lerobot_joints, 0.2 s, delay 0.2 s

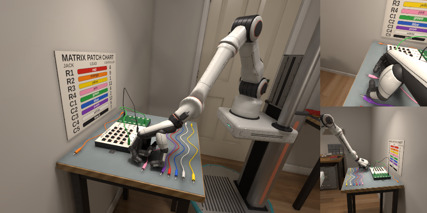R joints -38 37 109 60 -19 8, 624 417 8, 11 48 -87, 97 -25 -1, 18, tips 23 37 155, 25 90 157, 8 62 105, -14 57 94, -30 55 85. Torso joints 516. Base. Camera 587 861 413, 0 -94 -34, -100 -3 9
{"j1.pos": -37.7, "j2.pos": 36.5, "j3.pos": 109.2, "j4.pos": 60.0, "j5.pos": -18.7, "j6.pos": 7.6, "grip.pos": 13, "thumb_x.pos": 23.3, "thumb_y.pos": 36.9, "thumb_z.pos": 155.2, "index_x.pos": 24.7, "index_y.pos": 90.0, "index_z.pos": 157.0, "middle_x.pos": 8.4, "middle_y.pos": 61.7, "middle_z.pos": 104.7, "ring_x.pos": -13.8, "ring_y.pos": 56.9, "ring_z.pos": 93.7, "little_x.pos": -30.1, "little_y.pos": 55.2, "little_z.pos": 84.8, "t1.pos": 516.2, "forward.pos": 0.0, "left.pos": 0.0, "turn_left.pos": 0.0}

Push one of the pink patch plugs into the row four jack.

{"j1.pos": -37.6, "j2.pos": 38.0, "j3.pos": 109.2, "j4.pos": 54.0, "j5.pos": -20.0, "j6.pos": 14.5, "grip.pos": 8, "thumb_x.pos": 24.2, "thumb_y.pos": 42.8, "thumb_z.pos": 154.8, "index_x.pos": 25.1, "index_y.pos": 87.6, "index_z.pos": 156.8, "middle_x.pos": 8.3, "middle_y.pos": 62.7, "middle_z.pos": 105.4, "ring_x.pos": -13.9, "ring_y.pos": 56.9, "ring_z.pos": 93.6, "little_x.pos": -29.7, "little_y.pos": 55.2, "little_z.pos": 84.9, "t1.pos": 516.2, "forward.pos": 0.0, "left.pos": 0.1, "turn_left.pos": 0.0}
